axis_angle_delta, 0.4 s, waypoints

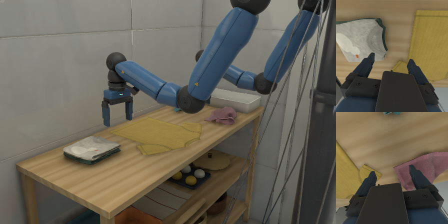R 529 -143 87, 0 0 -100, 1 -100 0, 94. L 532 352 112, 1 0 -100, 1 -100 0, 94. Base. Camera -431 1030 526, 68 -67 -31, -70 -72 2

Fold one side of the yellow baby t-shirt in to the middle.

right position: -0.6 1.5 -0.2; rotation: -0.02 0.02 1.00 1.4; gripper: 8.0
left position: 3.3 -4.9 -0.1; rotation: 0.14 -0.78 0.61 2.4; gripper: 7.8
base: 0.0 0.0 0.0
